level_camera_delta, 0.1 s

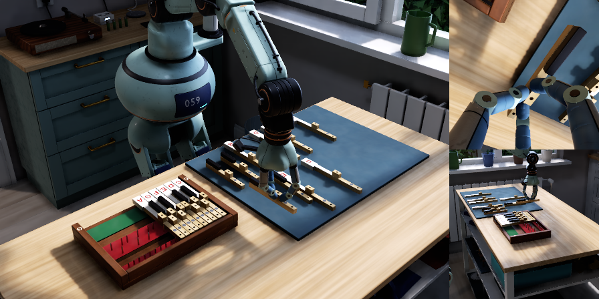R 109 744 1019, 0 100 0, 75 0 66, 10, tips 0 -2 145, 16 8 146, -18 8 146. Base. Camera 837, -1 52 85, 100 1 0

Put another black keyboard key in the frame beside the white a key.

R452490488503500499490t500502499i492499497m508497497
